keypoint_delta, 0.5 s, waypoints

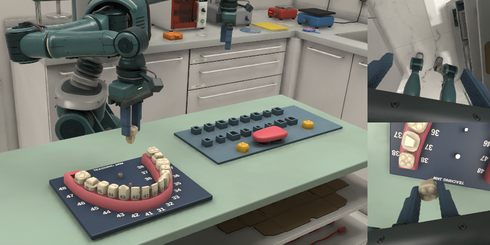R -103 448 1002, 0 100 0, -53 0 -85, 27. L 180 400 1740, 0 100 0, 7 0 -100, 110. Base. Camera 560, 2 39 92, 100 -5 0

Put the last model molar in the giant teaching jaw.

R389508394491500473509500528 L500500500 B500500500
